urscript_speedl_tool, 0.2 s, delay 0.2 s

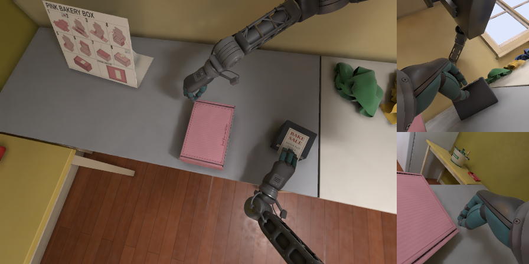R -72 641 356, -17 98 -5, -94 -18 -30, 0, tips 15 41 124, 21 51 126, 4 50 125, -12 51 121. L 272 690 124, 45 51 73, -27 86 -43, 15, tips 15 -31 125, 21 -61 126, 4 -63 126, -13 -61 122. Base. Camera 1545, -8 95 31, 100 9 0

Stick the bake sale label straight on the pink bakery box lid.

speedl(in_tool([0.000, 0.000, 0.000, 0.00, 0.00, 0.00]), a=5) # right
rq_move(255) # right
set_thumb([0.000, 0.000, 0.000]) # right
set_index([0.000, 0.000, 0.000]) # right
set_middle([0.000, 0.000, 0.000]) # right
set_ring([0.000, 0.000, 0.000]) # right
speedl(in_tool([-0.001, -0.002, 0.000, 0.00, 0.00, 0.00]), a=5) # left
rq_move(247) # left
set_thumb([0.000, -0.014, -0.005]) # left
set_index([0.000, -0.013, -0.004]) # left
set_middle([0.000, -0.010, -0.004]) # left
set_ring([0.000, 0.018, 0.000]) # left
set_base([0.000, 0.000, 0.00])
